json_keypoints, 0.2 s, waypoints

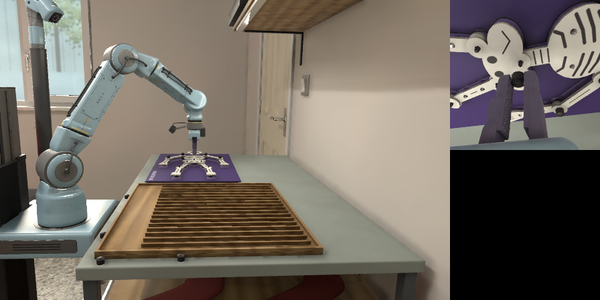R 479 285 922, 0 0 -100, 0 100 0, 13. Base. Camera 495 -1087 1173, 8 98 -18, 100 -7 2
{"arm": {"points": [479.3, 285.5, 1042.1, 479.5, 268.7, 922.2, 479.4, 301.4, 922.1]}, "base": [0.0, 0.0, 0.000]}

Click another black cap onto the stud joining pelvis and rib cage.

{"arm": {"points": [479.4, 286.7, 1032.1, 479.8, 276.4, 912.2, 479.7, 296.4, 912.1]}, "base": [0.0, -0.4, 0.000]}
